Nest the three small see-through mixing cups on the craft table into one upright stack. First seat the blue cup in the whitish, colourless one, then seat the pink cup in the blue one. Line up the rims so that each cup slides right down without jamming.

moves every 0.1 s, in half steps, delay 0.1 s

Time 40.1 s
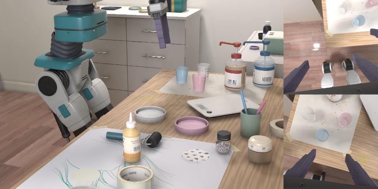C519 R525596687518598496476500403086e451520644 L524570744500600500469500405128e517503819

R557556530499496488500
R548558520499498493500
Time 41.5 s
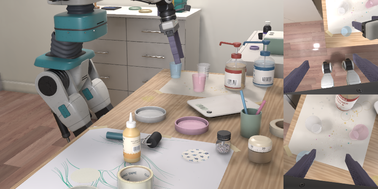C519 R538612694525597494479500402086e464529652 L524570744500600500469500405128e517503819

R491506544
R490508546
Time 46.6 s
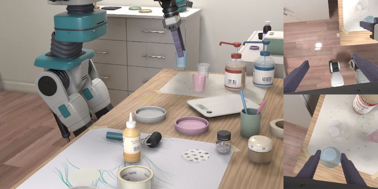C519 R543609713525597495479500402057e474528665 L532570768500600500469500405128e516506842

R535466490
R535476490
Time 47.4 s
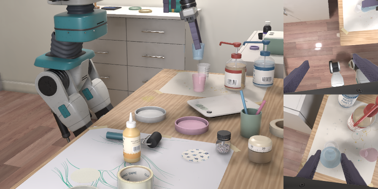C519 R562602707525597495479500402057e480528674 L532570768500600500469500405128e516506842

R516506494
hold
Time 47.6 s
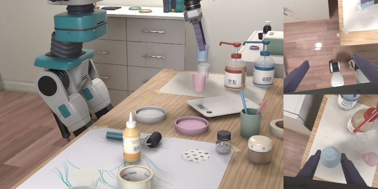C519 R565603706525597495479500402057e481530677 L532570768500600500469500405128e516506842

hold
hold
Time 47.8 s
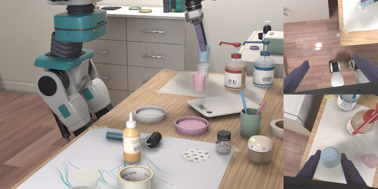C519 R566603706525597495479500402057e481530677 L532570768500600500469500405128e516506842

R502512501
R504524500
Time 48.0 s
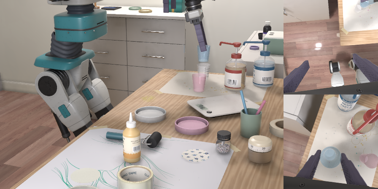C519 R566603706525597495479500402057e481530677 L532570768500600500469500405128e516506842

R503536499
R500538500
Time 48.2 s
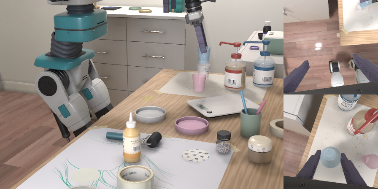C519 R566606706525597494479500402057e482532677 L532570768500600500469500405128e516506842

R500536500
R500532500
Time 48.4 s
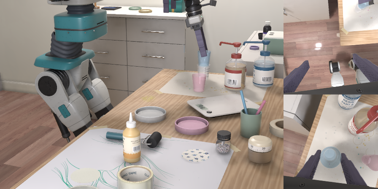C519 R566610706525597495479500402057e482534678 L532570768500600500469500405128e516506842

R502524501
R500518500
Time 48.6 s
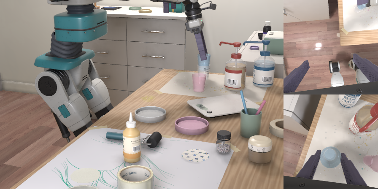C519 R566614706525597494479500402057e482536678 L532570768500600500469500405128e516506842

hold
R498504499
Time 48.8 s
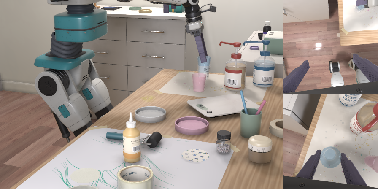C519 R566616706526597494479500402058e482537678 L532570768500600500469500405128e516506842

hold
hold
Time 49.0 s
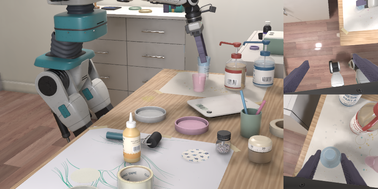C519 R566616706526596494479500402057e482537678 L532570768500600500469500405128e516506842

R500500500500500500500
hold
hold
hold
R500500500500500500516
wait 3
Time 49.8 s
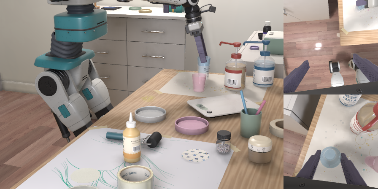C519 R566616706526596494479500402057e482537678 L532570768500600500469500405128e516506842

hold
hold
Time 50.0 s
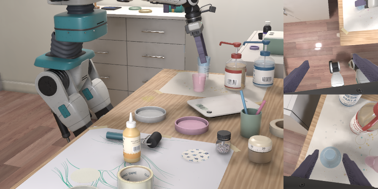C519 R566616706526596494479500402074e482537678 L532570768500600500469500405128e516506842

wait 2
R500486500
R501470498499500502503
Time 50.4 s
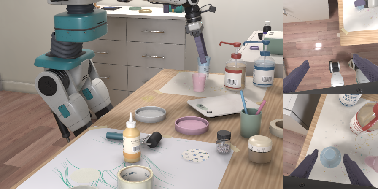C519 R566616706526596494479500402073e482537678 L532570768500600500469500405128e516506842

R499454493
R495450487502500501507
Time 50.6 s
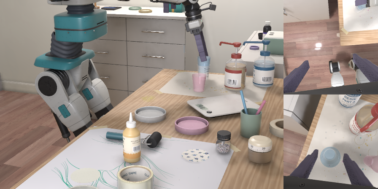C519 R566613706526596494479500402073e482535678 L532570768500600500469500405128e516506842

R489460471
R483480455500500500503
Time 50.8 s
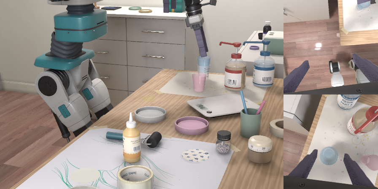C519 R566607704525597495479500402080e481532676 L532570768500600500469500405128e516506842

R478496433
R473508415500500500504
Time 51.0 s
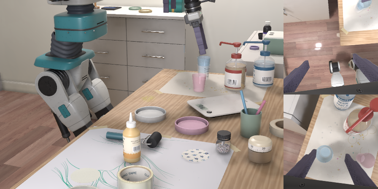C519 R564604700526597495479500402083e479531672 L532570768500600500469500405128e516506842

R470514403
R467516399
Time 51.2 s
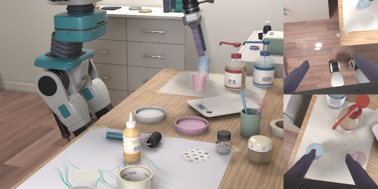C519 R561605691526596495479500402087e475531665 L532570768500600500469500405128e516506842

R469518404
R474520418
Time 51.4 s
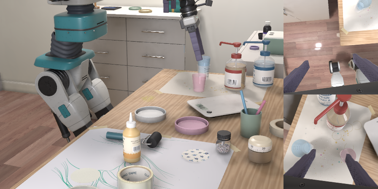C519 R558607680526596495479500402087e470532658 L532570768500600500469500405128e516506842

R485522442
R493524466
